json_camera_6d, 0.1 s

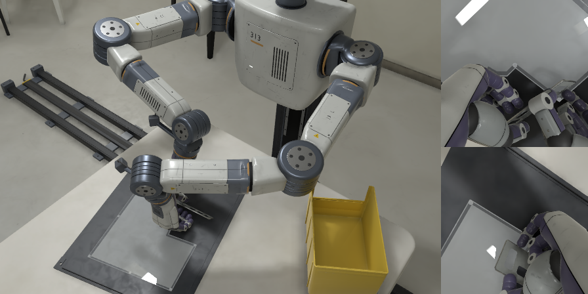R -146 131 1190, -45 89 0, 22 11 97, 25, tips 16 20 107, 17 73 107, 6 45 62, -10 43 56, -22 42 51. L -96 150 1160, 52 -2 85, 31 -93 -21, 19, tips 15 -29 125, 21 -63 125, 4 -64 125, -12 -64 122, -27 -67 109. Camera 959, -1 -71 -70
{"right": {"position": [-0.146, 0.131, 1.190], "rotation": [-0.866, -0.435, 0.246, 0.222, 0.107, 0.969], "gripper": 0.025, "thumb": [0.016, 0.020, 0.107], "index": [0.017, 0.073, 0.107], "middle": [0.006, 0.045, 0.062], "ring": [-0.010, 0.043, 0.056], "little": [-0.022, 0.042, 0.051]}, "left": {"position": [-0.096, 0.150, 1.160], "rotation": [-0.794, -0.374, 0.480, 0.311, -0.927, -0.209], "gripper": 0.019, "thumb": [0.015, -0.029, 0.125], "index": [0.021, -0.063, 0.125], "middle": [0.004, -0.064, 0.125], "ring": [-0.012, -0.064, 0.122], "little": [-0.027, -0.067, 0.109]}}

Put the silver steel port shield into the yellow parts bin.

{"right": {"position": [-0.146, 0.131, 1.190], "rotation": [-0.866, -0.435, 0.246, 0.222, 0.107, 0.969], "gripper": 0.009, "thumb": [0.016, 0.027, 0.105], "index": [0.018, 0.066, 0.105], "middle": [0.006, 0.045, 0.062], "ring": [-0.010, 0.044, 0.055], "little": [-0.021, 0.041, 0.051]}, "left": {"position": [-0.096, 0.150, 1.160], "rotation": [-0.794, -0.374, 0.480, 0.310, -0.927, -0.210], "gripper": 0.013, "thumb": [0.015, -0.035, 0.124], "index": [0.021, -0.059, 0.125], "middle": [0.004, -0.060, 0.125], "ring": [-0.012, -0.059, 0.122], "little": [-0.027, -0.062, 0.109]}}
